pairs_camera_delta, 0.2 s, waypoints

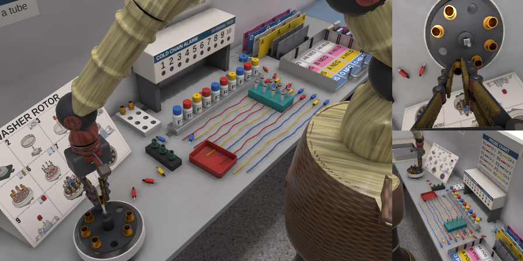R -245 170 944, 0 75 66, -76 43 -49, 15. Base. Camera 871, 0 -76 -65

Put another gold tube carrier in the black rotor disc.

position x=-1 y=+2 z=+1 rotation rx=+0.0 ry=+7.6 rz=+6.4 grip=-7 | base forward=+0 left=+0 turn_left=+0.0
